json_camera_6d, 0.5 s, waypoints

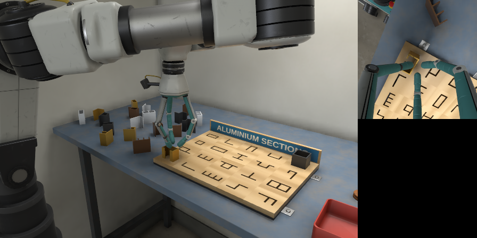R -14 68 834, 0 95 32, 69 -24 68, 19, tips 0 -17 199, 14 8 199, -13 8 199. Base. Camera 1217, -2 -94 -35
{"arm": {"position": [-0.014, 0.068, 0.834], "rotation": [-0.722, -0.222, 0.655, 0.692, -0.235, 0.682], "gripper": 0.019, "thumb": [0.000, -0.017, 0.199], "index": [0.014, 0.008, 0.199], "middle": [-0.013, 0.008, 0.199]}, "base": [0.000, 0.000, 0.000]}

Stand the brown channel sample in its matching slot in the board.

{"arm": {"position": [-0.009, -0.005, 0.988], "rotation": [-0.526, -0.295, 0.798, 0.850, -0.192, 0.490], "gripper": 0.020, "thumb": [0.000, -0.017, 0.199], "index": [0.013, 0.008, 0.199], "middle": [-0.014, 0.008, 0.199]}, "base": [0.000, 0.000, 0.000]}
